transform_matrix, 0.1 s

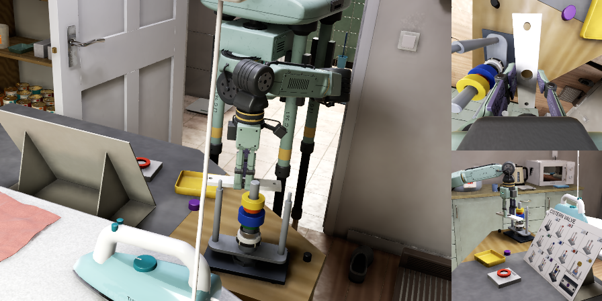R 671 261 168, 0 1 -100, -89 -46 -1, 38. Camera 1670 732 760, -80 -42 -43, -50 86 8
matrix: 0.456 -0.890 0.003 0.671 -0.890 -0.456 0.013 0.261 -0.010 -0.008 -1.000 0.168; gripper: 0.038

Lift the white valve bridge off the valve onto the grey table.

matrix: 0.511 -0.860 -0.003 0.648 -0.860 -0.511 0.001 0.242 -0.003 0.002 -1.000 0.121; gripper: 0.028
